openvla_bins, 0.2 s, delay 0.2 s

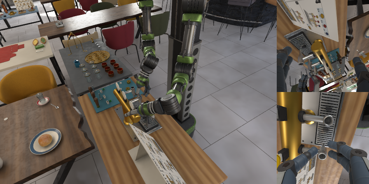R 30 22 1129, 4 77 64, 74 -45 50, 21, tips 0 -20 146, 12 19 147, -12 18 146. L 7 132 931, -29 39 87, -96 -13 -26, 126, tips 0 75 146, 12 -74 147, -12 -74 147. Base. Camera 1003, -8 -75 -66

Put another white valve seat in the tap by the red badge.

109 109 154 129 141 137 42 128 128 128 128 128 128 128 128 128 128 128 128 128 128 128 255 128 128 128 128 128 128 128 128 128 128 128 128
